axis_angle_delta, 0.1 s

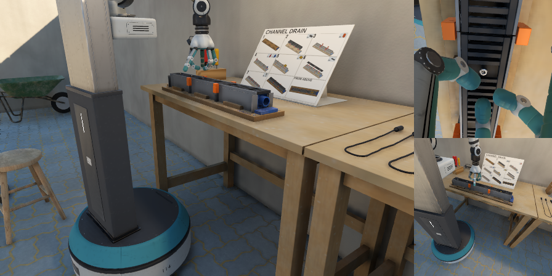R 303 -236 974, 0 0 -100, 48 -88 0, 22, tips 0 -18 132, 110 -36 132, 11 15 132, -11 15 132, -111 -36 130. Base. Camera -529 -1151 1100, 64 69 -34, 73 -69 -1

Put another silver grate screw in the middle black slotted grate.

position: 0.0 0.1 0.2; gripper: 2.2; thumb: 0.0 -0.1 0.1; index: 0.4 -0.1 -0.3; middle: 0.0 0.0 0.1; ring: 0.0 0.0 0.1; little: -0.2 0.0 -0.1
base: 0.0 0.0 0.0
